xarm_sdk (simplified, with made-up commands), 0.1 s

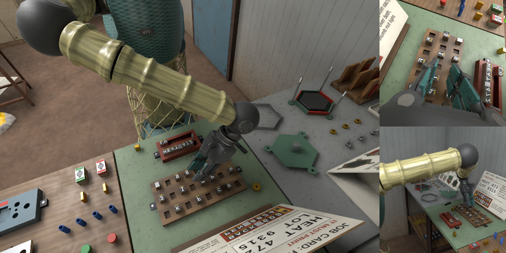R 777 74 941, 9 -55 -83, -99 -16 0, 30. Base. Camera 1083 16 1529, -64 9 -76, 22 97 -6
arm.set_servo_cartesian([776.8, 74.4, 941.2, 179.8, -34.1, -80.4])
arm.set_gripper_position(230)
base.move(0.0, 0.0, 0.0)

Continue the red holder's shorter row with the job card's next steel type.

arm.set_servo_cartesian([785.9, 79.0, 931.8, 180.5, -33.9, -80.4])
base.move(0.1, 0.0, 0.0)
